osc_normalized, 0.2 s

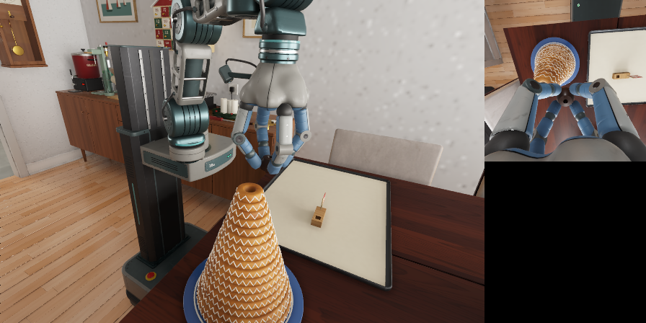R 521 -292 304, 0 0 -100, 72 70 0, 30, tips 0 -23 157, 24 0 158, 0 26 158, -25 0 157. Base. Camera 684 -660 478, -46 78 -41, 85 52 4

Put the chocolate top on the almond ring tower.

[-0.038, -0.177, 0.054, 0.000, 0.000, 0.000, 0.82, 0.000, 0.000, 0.000, 0.000, 0.000, 0.000, 0.000, 0.000, 0.000, 0.000, 0.000, 0.000, 0.000, 0.000, 0.000]
